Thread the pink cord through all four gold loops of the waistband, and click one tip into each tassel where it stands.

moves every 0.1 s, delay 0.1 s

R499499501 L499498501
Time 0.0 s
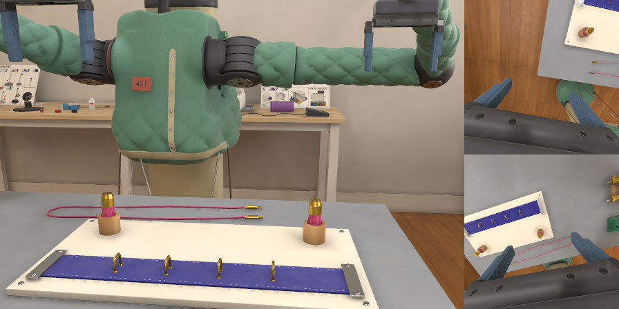C513 R431501415500600500402500518110e325463483 L583507461500600500402500518110e642506558

L499498501
hold
R499498502 L499499501
L499499501500499500500
L499500501
L498500501500499500500
L498501501500498500500
L498501501
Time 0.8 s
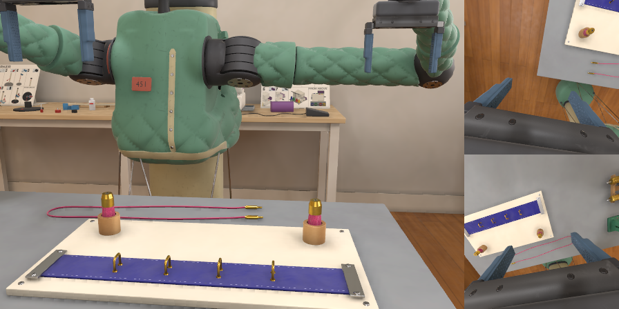C513 R431501416500600500402500518110e325463483 L582507461500600500401500517110e642506558

L498501501500498500500
L498502501500497500500e499503496
L498503501500497501500e499504496
L498502500499497501500e499503497
L497503500500497500500e500502497
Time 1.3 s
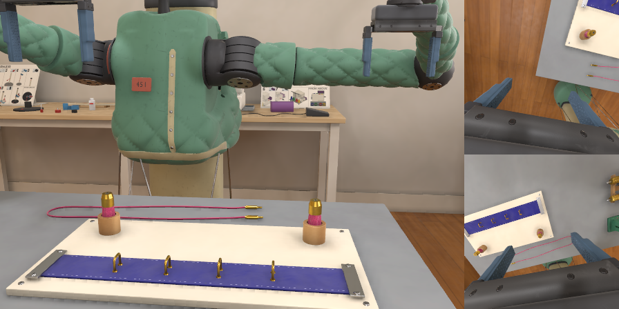C513 R431501416500600500402500518110e325463483 L582510461499600500401499512110e642508558

L497504501500497500500e499501496
L497504501500496500500e500501498
L497504500500496501500e500503498
L496505500500496501500e499505495
L496505500500496501500
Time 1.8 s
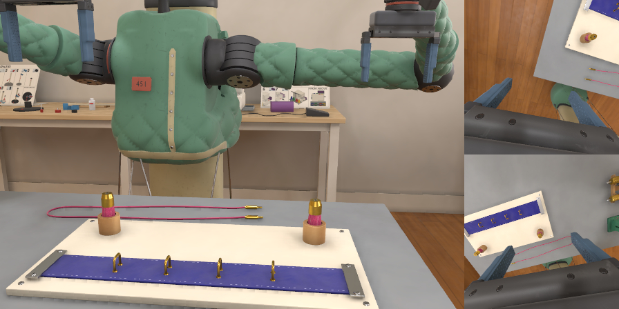C513 R431501416500600500402500518110e325463483 L581513460498600500400498505110e642510557

L496506500500495500500
L495506500500495500500
L495506500500495501500e499504496
L495507500500495501500e499506496
L495507500500495501500e499505496
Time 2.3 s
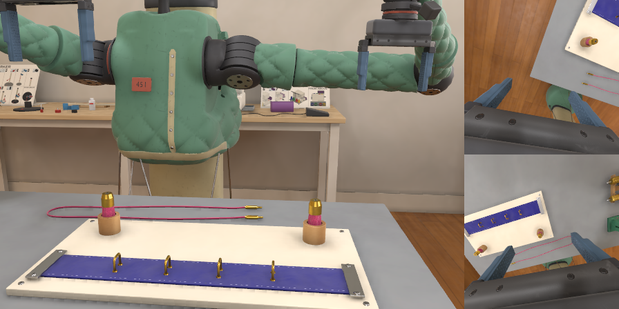C513 R431501416500600500402500518110e325462483 L579517459497600501400497496110e641513557

L494508500500494501500e499503496
L493508499501494501500e499503494
L493507499501494501500e499505493
L493507499500494501500e499504495
L492509499500494501500e499505495
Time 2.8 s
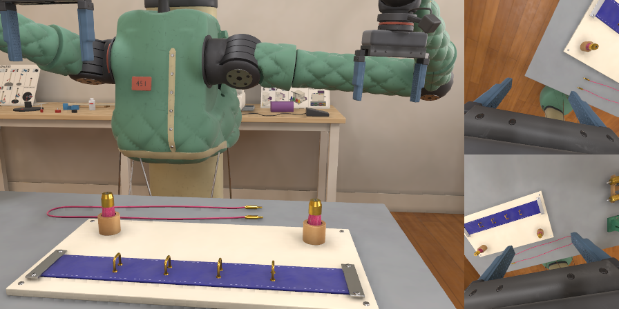C513 R431501416500600500402500518110e325463483 L576522458495600501401495485110e641516555

L492508499500494501500e499503495
L491509499500494501500e499505494
L490508499500494501500e499504494
L490509499501494501500e498505492
L490509499501493501500e499503494
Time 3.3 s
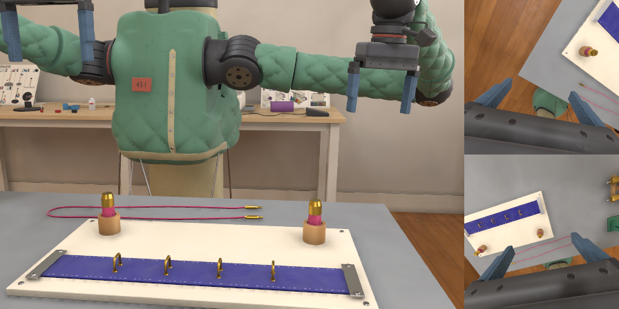C513 R431501416500600500402500518110e325463483 L571528457493600501404494474110e640520553

L489510499501493501500e498503492
L489510499500493501500e498504493
L488509498500493501500e498503492
L488509499501494501500e498502491
L487509499501494501500e498502491
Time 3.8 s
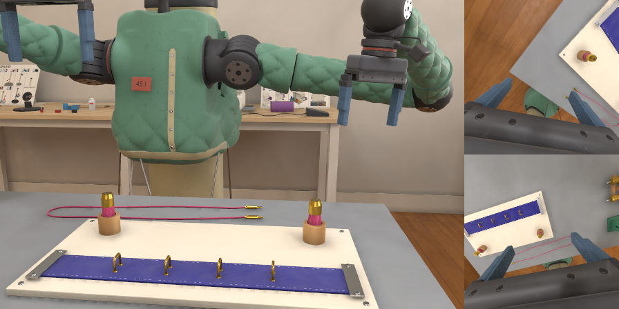C513 R431501416500600500402500518110e325462483 L566534456491600502408492461110e639524550

L486509499501493501500e499503492
L486508498500493501500e498502491
L486508498500493501500e498502491
L486508499501493501500e498502491
L485509499501494501500e498501490
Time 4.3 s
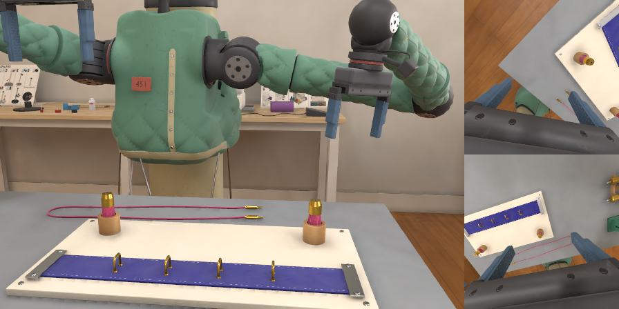C513 R431501416500600500402500518110e325463483 L559539454489599502414492450110e638527546

L484509499501494501500e498500490
L484508499501493501500e498500490
L484507499501493501500e497499488
L484508500501494501500e497500489
L484507500500494501500e497501490
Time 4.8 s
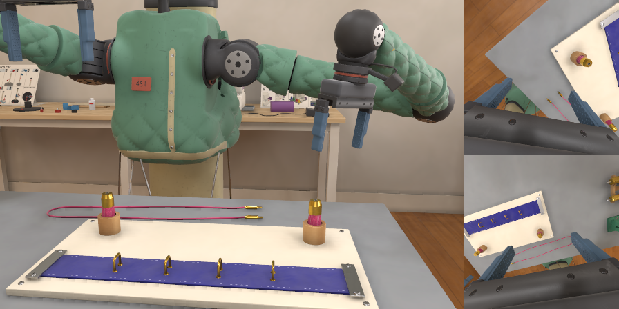C513 R431501416500600500402500518110e325463483 L550545453487599503421492439110e636530541

L483507500500494501500e497500489
L483507500501493500500e497500487
L484506500501493500500
L484506501501494500500
L483506501501494500500e495504486
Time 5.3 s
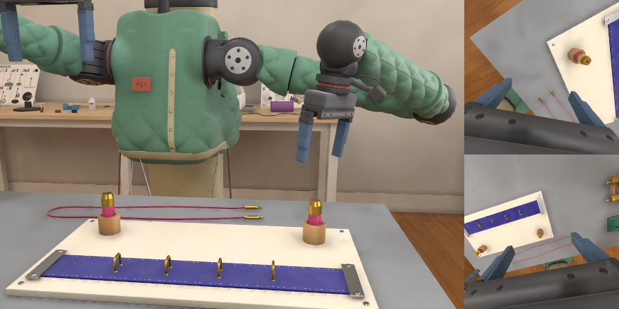C513 R431501415500600500402500518110e325463483 L541549452487599503429492430110e635530535

L483505501501494500500e495504486
L483505501500494500500e495505487
L483505501500494500500e495506487
L484505501501494500500e494506486
L485504501501494500500e494506486
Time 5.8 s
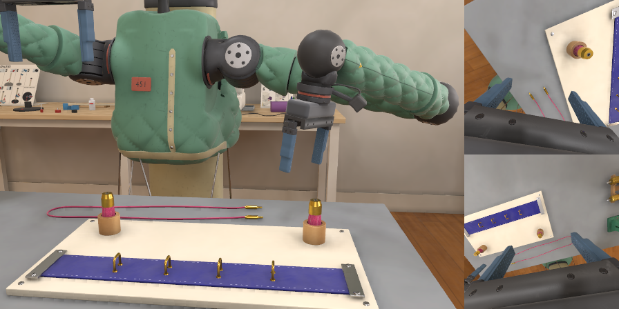C513 R431501416500600500402500518110e325462483 L533553452487599503437494422110e633529529

L485504502501494500500e493506486
L484504502500494500500e493505486
L485504502500494500500e494501487
L486504503501494499500e494501486
L486503502501495499500e495500486
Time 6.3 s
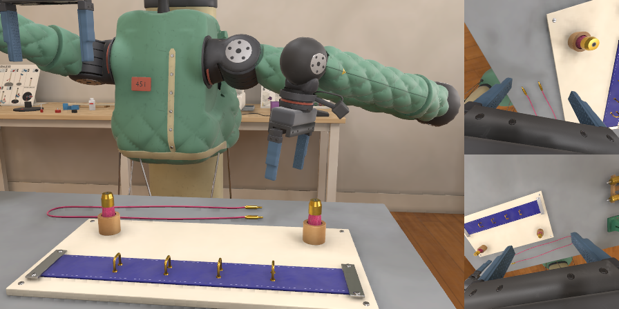C513 R431501416500600500402500518110e325462483 L525557452487599503446496416110e631528523

L486503502500495499500e494500486
L487503503500494499500e495500488
L488502503500494499500e495498488
L489502503500495499500e494499488
L489503503501495499500e496499489
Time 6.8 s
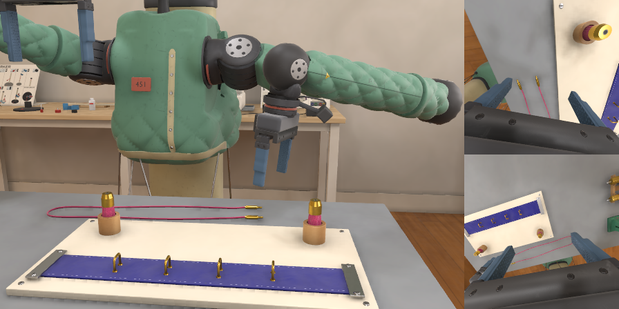C513 R431501416500600500402500518110e325462483 L518559453489599503455497411110e629526517

L489503503501495499500e495498488
L490502503500495499500e495497489
L490502503500495499500e496496490
L491502504500495499500e495497490
L492502503500495499500e495496490
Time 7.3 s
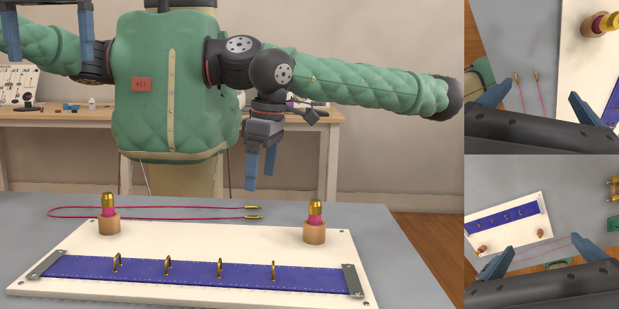C513 R431501416500600500402500518110e325462483 L513561454491600503464499407110e627523513

L493502503500495499500e496495491
L494501503500495498500e495495490
L494501504500495498500e496496491
L494501503500495499500e496496492
L495501503500496499500e497495493
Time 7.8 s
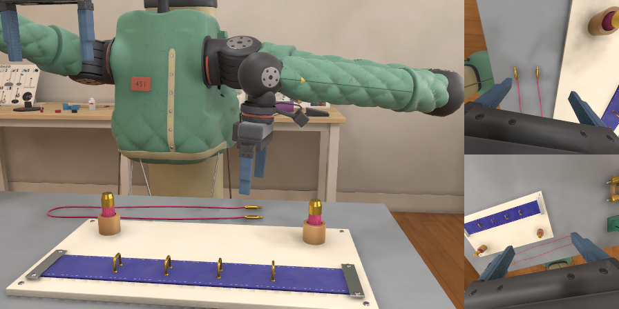C513 R431501416500600500402500518110e325462483 L509563455493600502473500404110e626519509

L495501503500496499500e497495493
L495501503499496499500e495495492
L496501503499496498500e496495492
L497501503500496498500e497495493
L497500503500496499500
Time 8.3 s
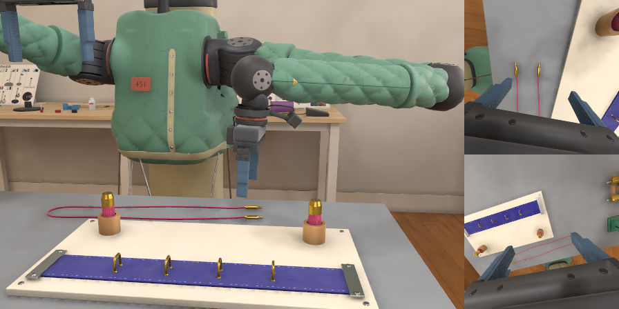C513 R431501416500600500402500518110e325462483 L507565456496600501481500402110e624515506

L497500503500496499500e497495494
L497501503500496499500e497496494
L498500503500497499500e497497495
L498500503500497499500e499496496
L498500502499497499500e499495496
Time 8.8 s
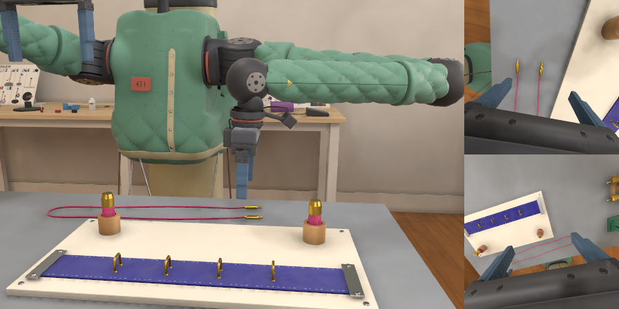C513 R431501415500600500402500518110e325462483 L506566457497600501487501401110e624512505

L498500502499497499500e497497495
L499500502500498499500e497496495
L499500502500498499500e498498496
L499499502500498499500e498499496
L499499502500498499500e498499496
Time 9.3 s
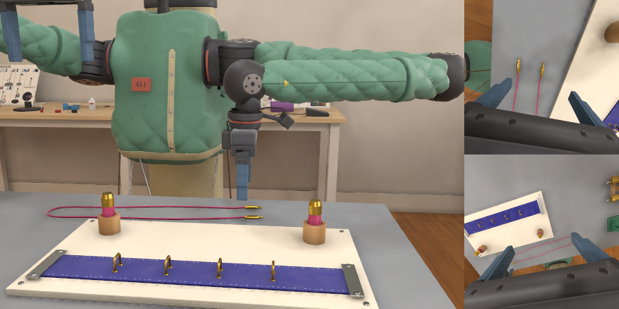C513 R431501415500600500402500518110e325462483 L506566458499600500492500400110e623510504

L499500502e498497496
L499499502499498500500
hold
hold
L499499501500499499500
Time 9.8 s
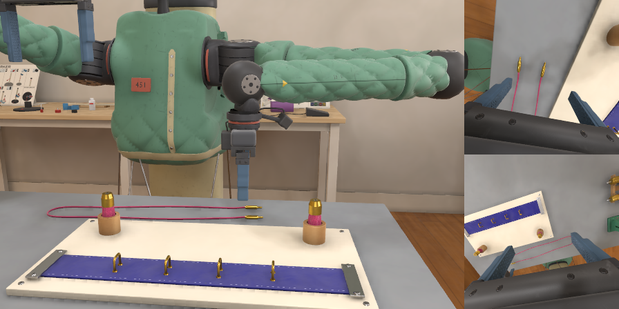C513 R431501416500600500402500518110e325462483 L506567458499600500495500400110e623509504

L499499501
hold
hold
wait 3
L499497502
hold
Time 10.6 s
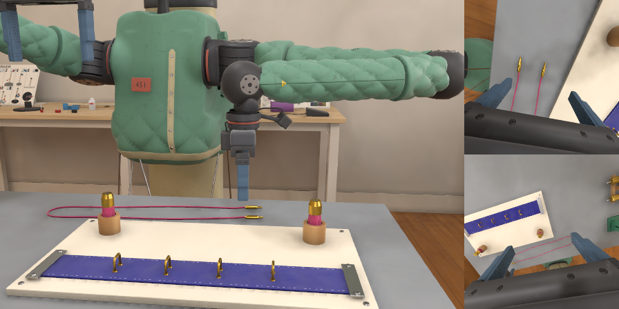C513 R431501416500600500402500518110e325463483 L506567458500600500496500400110e623509503

hold
hold
R498499510 L500504501500500500460
R497499521 L500511501500500500460
R495498535 L500520501500500500460
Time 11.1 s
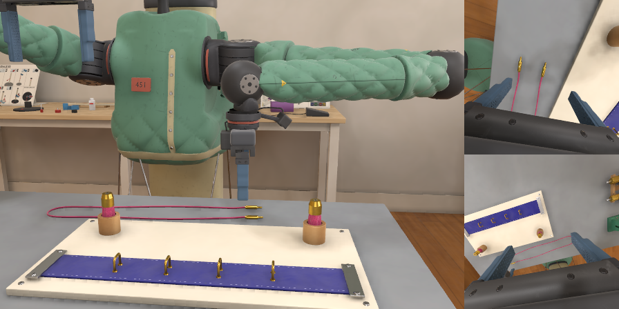C513 R430501418500600500402500518110e323463484 L506568459500600500496500400104e623510503

R494498546e482499511 L499526501500500500460e498507497
R493498550e481498513 L499526501500500500460e498506497
R493498549e482500512 L500522501500500500475
R495498539e487500509 L500515501
R497498527 L499508500
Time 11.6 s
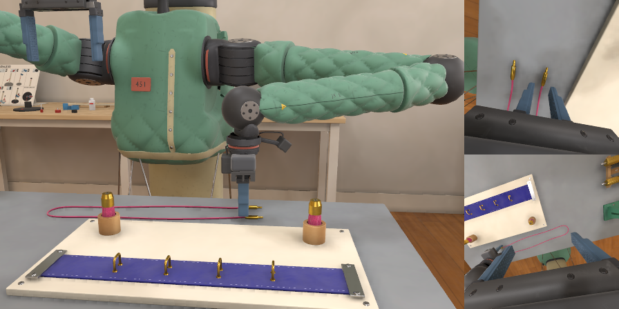C513 R427501441500600500402500518110e312460492 L506581459500600501496501400029e623512503

R498499513 L499502500
R499500505
hold
hold
hold
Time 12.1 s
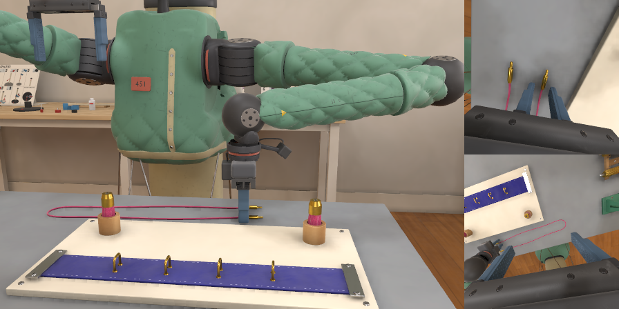C513 R427501446500600500402500518110e311460493 L506583459500600500496500400028e623513503

hold
R499497502
hold
R499497502
R499498502
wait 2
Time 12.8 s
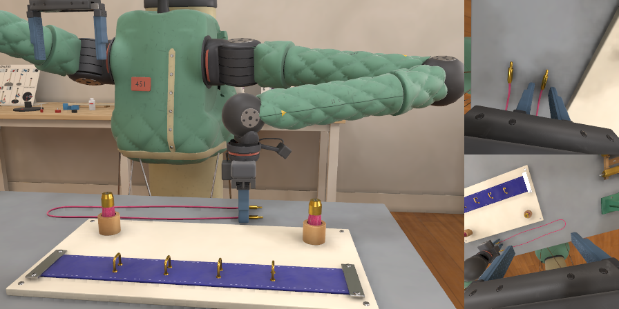C513 R427500446500600500402500518110e311460493 L506583459500600500496500400028e623513503

R499499501 L499499501500500500472
hold
hold
hold
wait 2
L499495500
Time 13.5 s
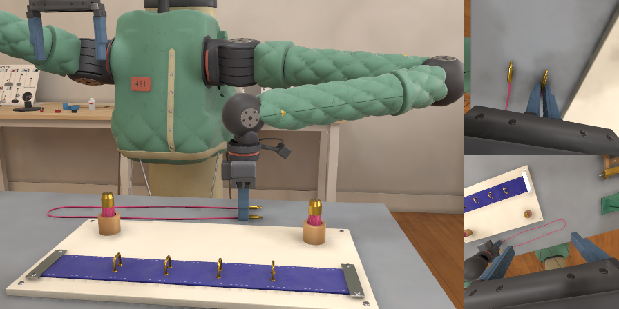C513 R427500446500600500402500518110e311460493 L506583459500600500496500400007e623513503

L498487498
L491478489
L480473474
L469475461500501500500
L461483455
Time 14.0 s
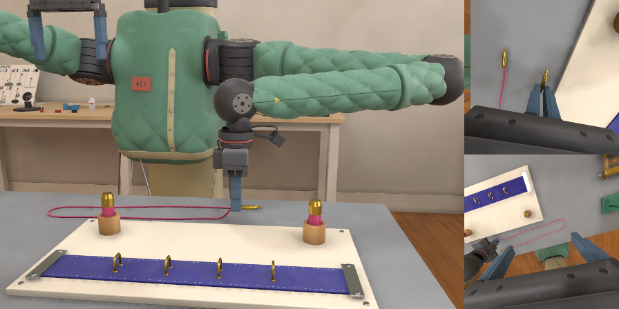C513 R427500446500600500402500518110e310460493 L498573448500600501495501400007e616512492

L454489455499502500500e455502448
L451494458e453500450
L448496460499502500500
L447499463499502500500
L444500465499502500500
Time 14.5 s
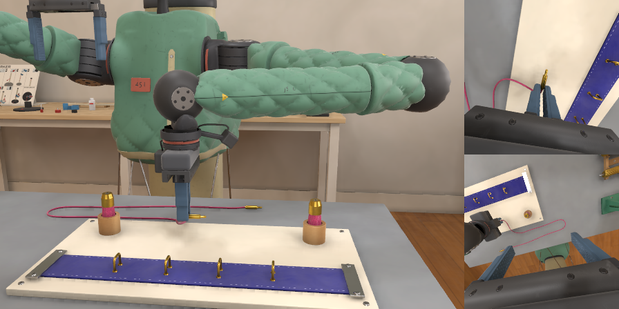C513 R427500446500600500402500518110e311460493 L472570425500600501492501400007e591512467

L442502467499502500500
L441503469499502500500e439505464
L440504472499502501500e439503468
L441504476
L442505480499501500500
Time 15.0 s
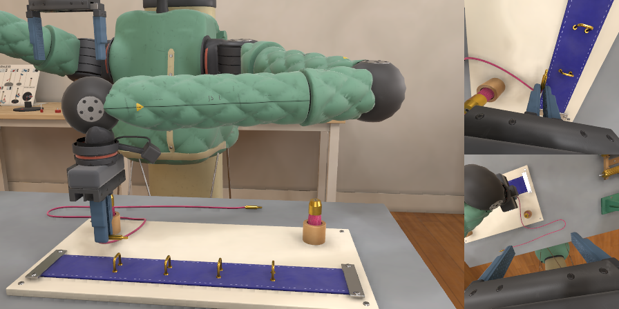C513 R427501446500600500402500518110e311460493 L441573408500600501489501401007e560514449

L448505485499501500500
L462504491
L478502495
L492500499
hold
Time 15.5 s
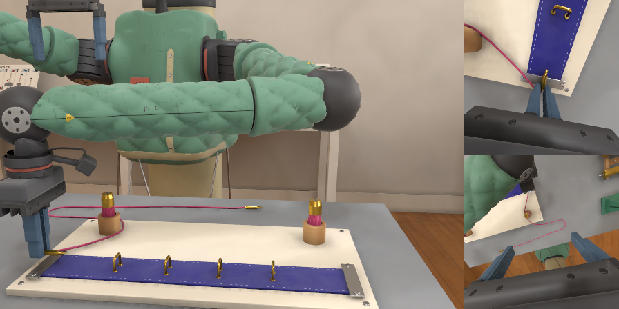C513 R427500446500600500402500518110e311460493 L423575403500600500488500401007e543516443

hold
hold
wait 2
L501499500
hold
L501498501
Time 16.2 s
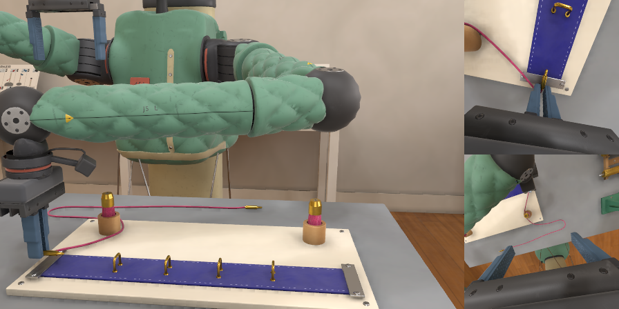C513 R426500446500600500402500518110e311460493 L424575403500600500488500401007e544517443

hold
hold
L509499500e503501501
L518500499e511499503
L526501497
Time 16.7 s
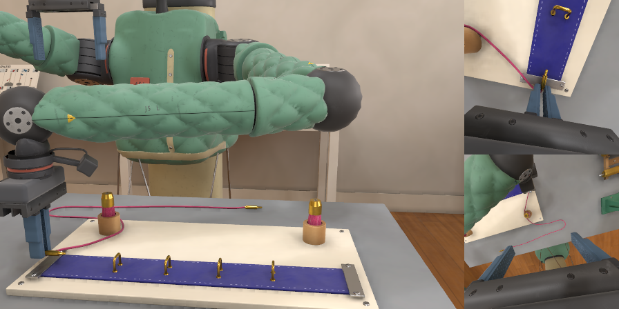C513 R426500446500600500402500518110e311460493 L427575403500600500488500401007e547516444

L531502497
L532503497
L532505497
L529505497
L525503498e516501507
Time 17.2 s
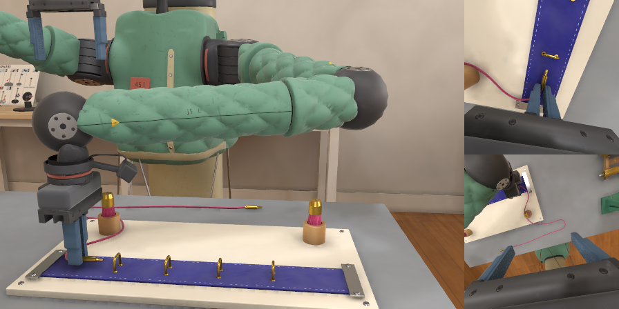C513 R427500446500600500402500518110e311460493 L443578401500600500488500401007e561517450

L521500498
L517499499
L510499500
hold
hold
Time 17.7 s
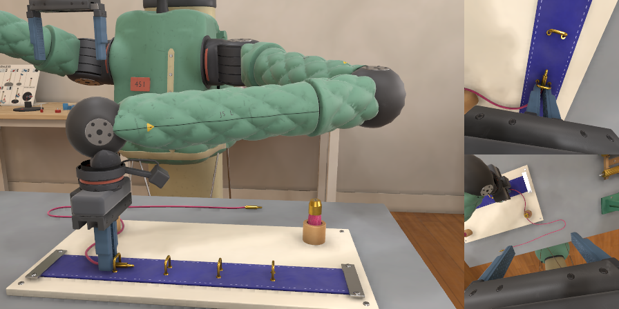C513 R427500446500600500402500518110e311460493 L452579400500600500488500401007e567516452

L499499501
hold
hold
hold
L499498501
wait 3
L499498501500500500533
hold
hold
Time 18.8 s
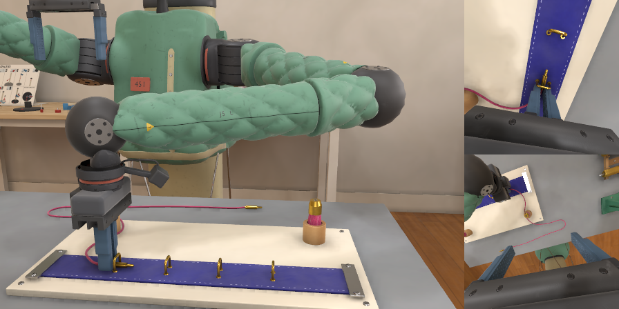C513 R427500446500600500402500518110e311460493 L451579400500600500488500401007e566516452

hold
hold
hold
L503499501
L510499500
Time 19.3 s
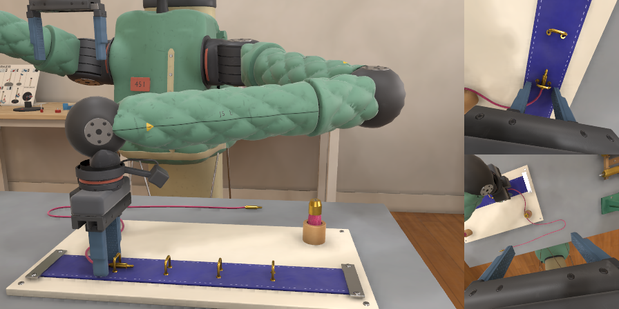C513 R427500446500600500402500518110e311460493 L452579400500600500488500401040e567516452

L515498499
L516498499
L511498500
hold
hold
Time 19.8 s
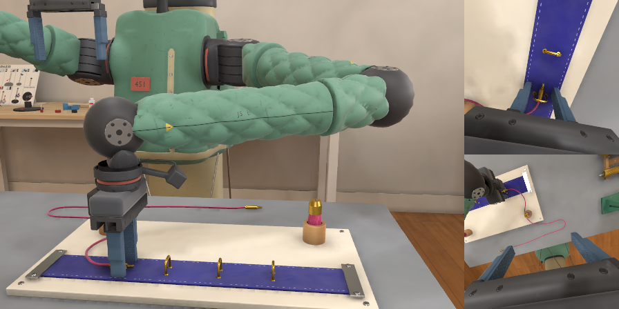C513 R427500446500600500402500518110e311460493 L458579399500600500488500401040e572516455

hold
L500498501
hold
hold
L500498501
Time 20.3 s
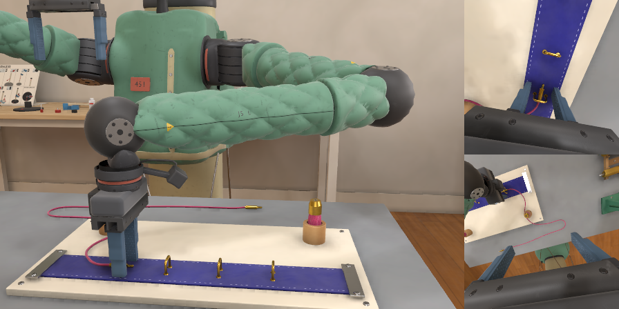C513 R427500446500600500402500518110e311460493 L459579399500600500488500401040e572516455

hold
hold
hold
L499498501500500500460
hold
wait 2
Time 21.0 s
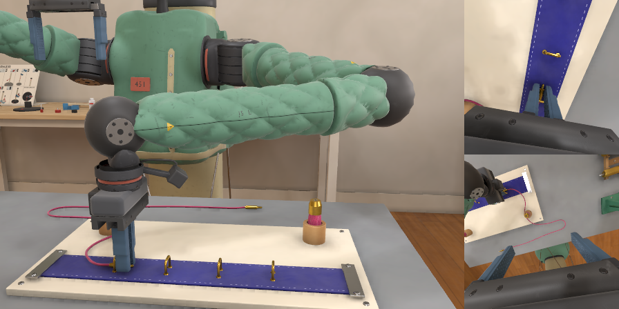C513 R427500446500600500402500518110e311460493 L458578399500600500488500401007e572516455

hold
hold
L503498501
L509498500
L517499499
L524499498e512500507
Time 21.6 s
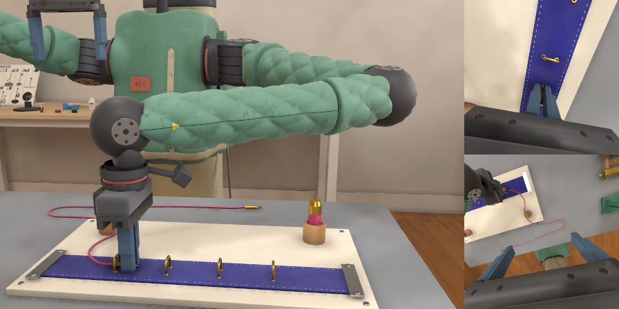C513 R427500446500600500402500518110e311460493 L462578399500600500488500401007e575516457

L526498497e512499507
L520498498e508501505
L512499499e503502502
hold
hold
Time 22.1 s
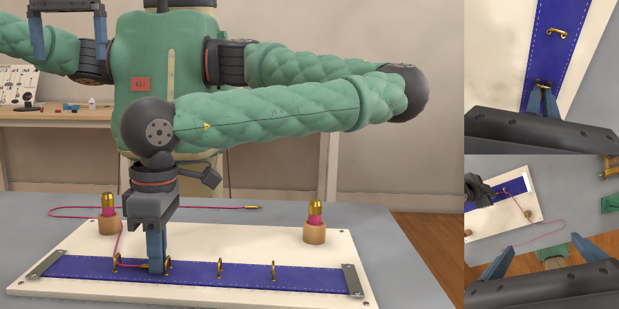C513 R427500446500600500402500518110e311460493 L471579397500600500488500401007e581515460

hold
hold
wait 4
L499499501499500499513
hold
L499499501500500500500
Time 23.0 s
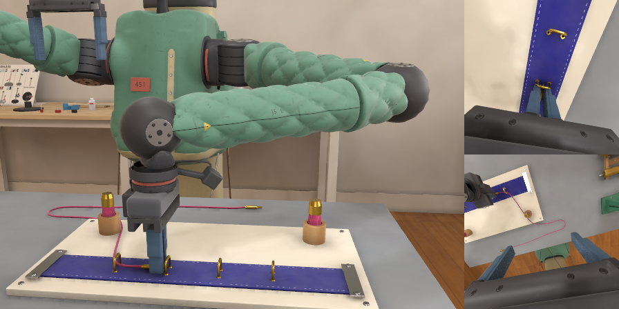C513 R427500446500600500402500518110e311460493 L471579397500600500488500401019e581515460

hold
L496498502
L490498503
L482498503
L475498504
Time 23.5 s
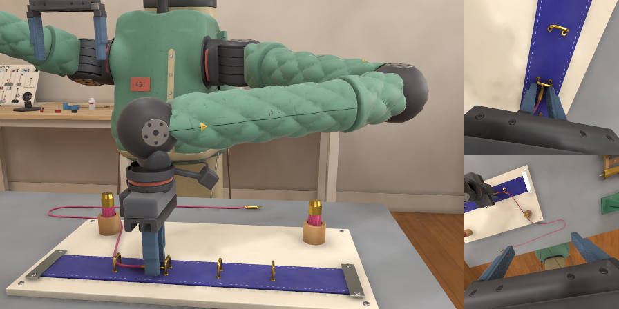C513 R427500446500600500402500518110e311460493 L469579398500600500488500401020e578516458

L473498504
L478498504
L487498503
L494498502
hold
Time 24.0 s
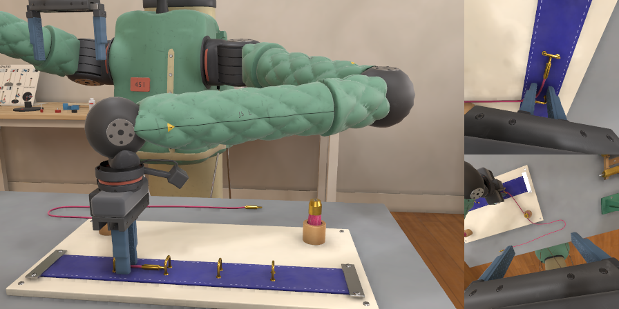C513 R427500446500600500402500518110e311460493 L458579399500600500488500401020e572517455

hold
hold
L499499501500500500480
hold
L500498501
hold
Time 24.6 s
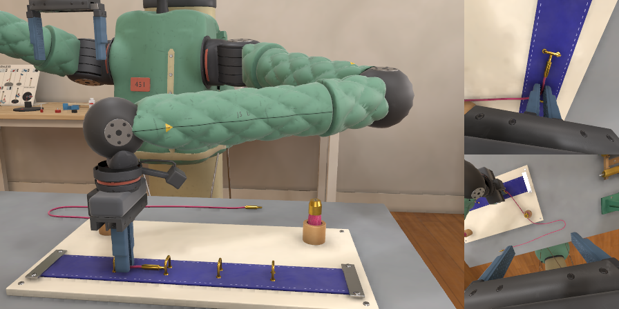C513 R427500446500600500402500518110e311460493 L458579399500600500488500401003e571517455

L503498500
L508498500e502499501
L517498499e508497504
L525498498
L526499498
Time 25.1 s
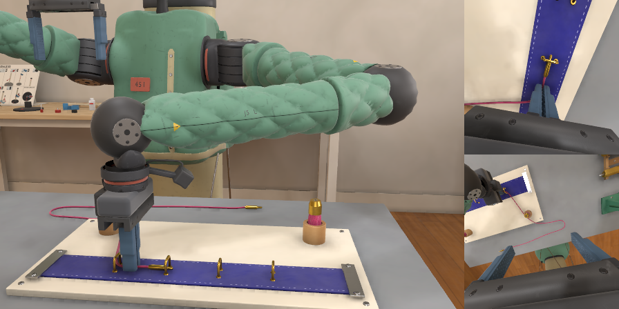C513 R427501446500600500402500518110e311460493 L464579398500600500488500401003e577515458

L521499498
L512499499
L504498500
L500498501
hold
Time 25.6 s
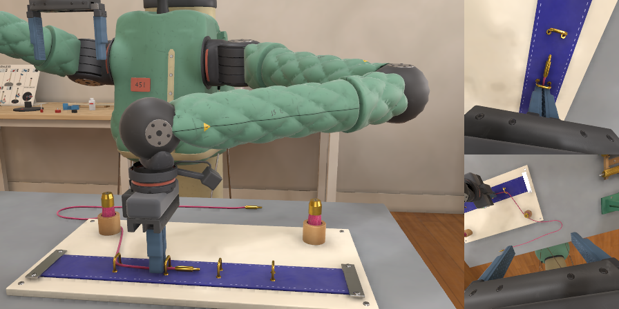C513 R427500446500600500402500518110e311460493 L471579397500600500488500401003e581515460

hold
L500498501499500500537
hold
hold
hold
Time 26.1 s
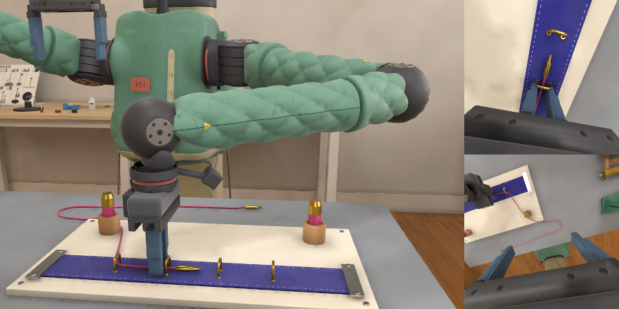C513 R427500446500600500402500518110e311460493 L471579397500600499488499401038e581515460

hold
hold
L503499501
L509499500
L514498499
L516498499
